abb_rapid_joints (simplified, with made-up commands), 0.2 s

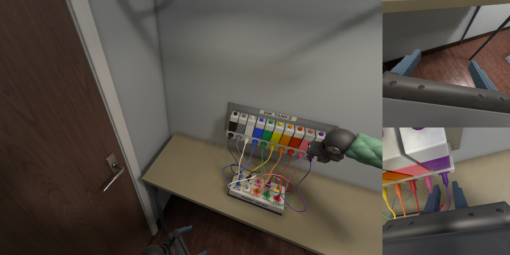R joints 53 77 -73 115 47 -65 70, 694 -521 1048, 43 -17 -89, -36 -93 0, 26. L joints -23 22 -29 119 -140 34 -40, 417 -6 813, 48 -72 -50, -83 -56 0, 100. Torso joints 904. Base. Camera 142 -1 1673, 76 4 -65, 4 -100 0
T_ROB_R: MoveAbsJ [53.1,76.6,-73.3,115.2,47.4,-64.7,69.8], v10, fine, tool0;
T_ROB_R: g_MoveTo 25.5;
T_ROB_L: MoveAbsJ [-22.7,22.2,-29.2,118.6,-139.7,33.9,-39.7], v10, fine, tool0;
T_ROB_L: g_MoveTo 100.0;
Set_torso [904.2];
Set_base [0.0,0.0,0.0];

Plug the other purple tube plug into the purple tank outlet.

T_ROB_R: MoveAbsJ [53.8,78.6,-72.2,118.6,51.1,-67.2,69.2], v200, fine, tool0;
